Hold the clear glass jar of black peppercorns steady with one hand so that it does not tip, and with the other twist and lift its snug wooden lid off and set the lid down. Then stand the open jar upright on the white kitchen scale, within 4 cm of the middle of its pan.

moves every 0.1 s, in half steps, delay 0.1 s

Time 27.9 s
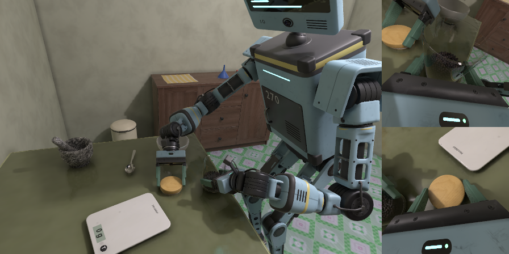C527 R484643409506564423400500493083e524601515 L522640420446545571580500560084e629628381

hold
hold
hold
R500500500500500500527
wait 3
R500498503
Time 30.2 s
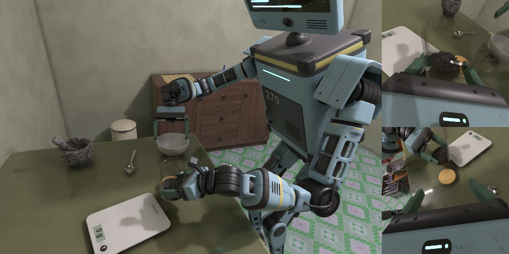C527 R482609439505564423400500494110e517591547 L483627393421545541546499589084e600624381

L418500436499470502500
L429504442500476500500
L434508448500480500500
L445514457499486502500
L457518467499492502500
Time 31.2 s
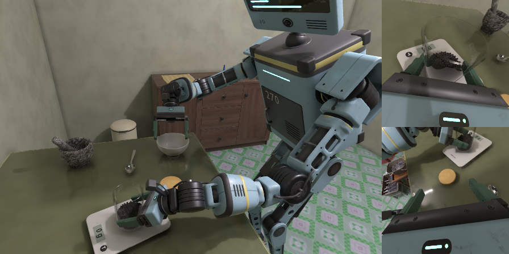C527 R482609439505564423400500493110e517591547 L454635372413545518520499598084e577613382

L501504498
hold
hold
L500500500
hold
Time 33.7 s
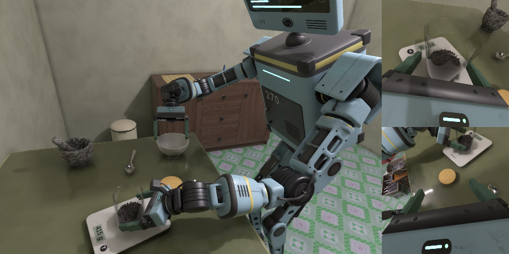C527 R482609439505564423400500493110e517591547 L459633371413545518520500598109e581616381

L581438487500502500500
L577434486e556516477
L564440489
L546452493
L529466495
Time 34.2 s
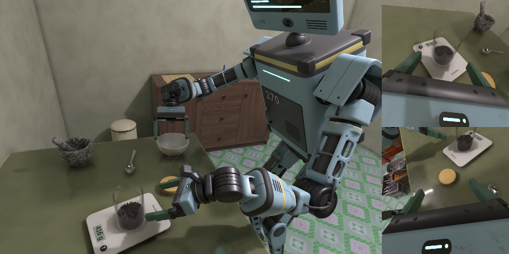C527 R482609439505564423400500493110e517591547 L478618367413545517519500598109e597621375

L518482496
hold
hold
hold
hold
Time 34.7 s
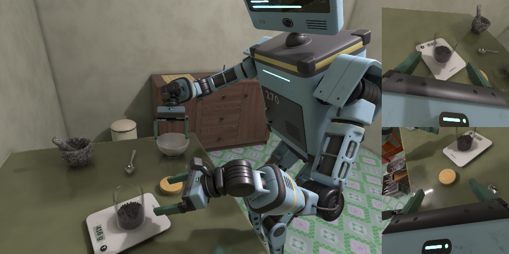C527 R482609439505564423400500493110e517591547 L483613366413545518520499598109e599621373

hold
hold
hold
hold
hold
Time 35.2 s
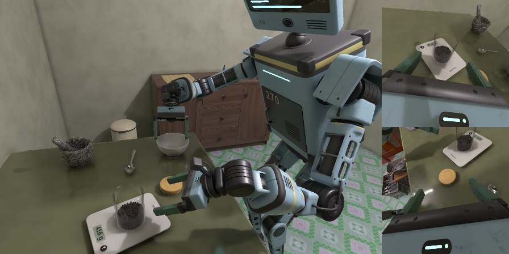C527 R482609439505564423400500493110e517591547 L483613366413545518520499598109e599621373

hold
hold
hold
hold
hold
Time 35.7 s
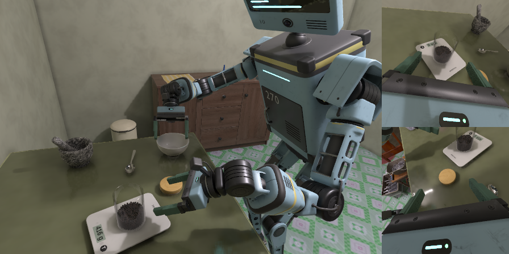C527 R482609439505564423400500493110e517591547 L483613366413545518520499598109e599621373

done
